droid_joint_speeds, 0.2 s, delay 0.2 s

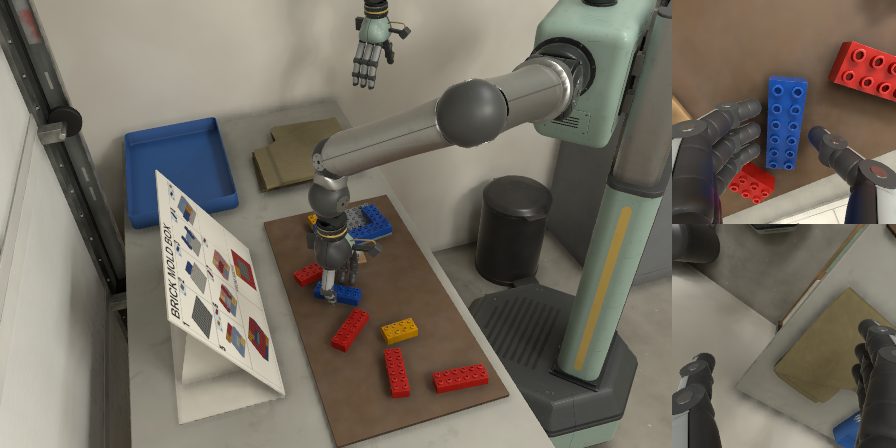R joints 127 -1 -120 78 -69 42 77, 560 23 233, 0 0 -100, 0 100 0, 126, tips 0 -75 145, 23 74 147, 0 74 147, -23 74 147. L joints -1 110 -29 105 -57 13 27, 346 594 38, -1 0 -100, -23 97 0, 44, tips 0 32 145, 23 -29 147, 0 -30 147, -23 -30 147. Torso joints 671. Base. Camera -160 1326 938, 43 -64 -64, -85 -52 -6

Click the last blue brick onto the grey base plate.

[0.00, -0.01, 0.00, -0.01, 0.00, 0.00, 0.00, 0.00, 0.000, 0.000, 0.000, 0.000, 0.000, 0.000, 0.000, 0.000, 0.000, 0.000, 0.000, 0.000, -0.02, -0.02, 0.02, -0.02, -0.01, 0.00, -0.01, 0.75, 0.000, -0.005, 0.000, 0.000, 0.013, 0.000, 0.000, 0.013, 0.000, 0.000, 0.013, 0.000, 0.000, 0.000, 0.000, 0.00]
